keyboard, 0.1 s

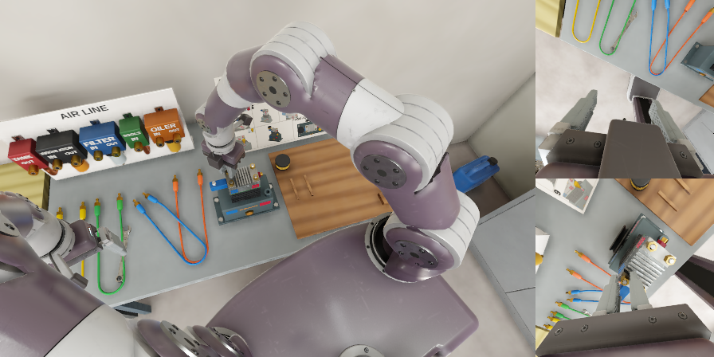R -106 693 406, 0 100 0, 88 0 -48, 20. L -339 585 132, 0 100 0, 85 0 52, 94. Base. Camera 906, 0 88 48, 100 0 0

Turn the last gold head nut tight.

R> a1 q11
